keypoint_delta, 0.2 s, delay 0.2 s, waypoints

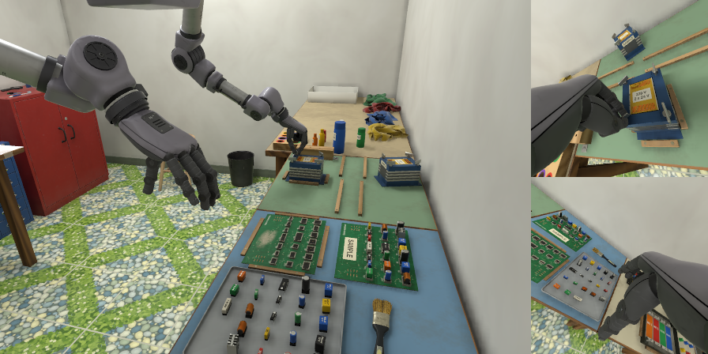R -146 247 517, 0 100 0, 96 0 -27, 96, tips 15 -12 123, 26 105 124, 5 106 125, -16 106 122, -40 102 103. L 111 440 1266, 0 100 0, -99 0 -14, 0, tips 16 -39 124, 21 -54 126, 5 -53 125, -11 -40 64, -27 -38 58. Base. Camera 1316, -1 40 92, 100 2 0

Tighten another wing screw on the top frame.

R501499501499500499499501499t500500500 L500500500498500514502500486t500487496i499511496m500505498r500499496l500500498 B500500500
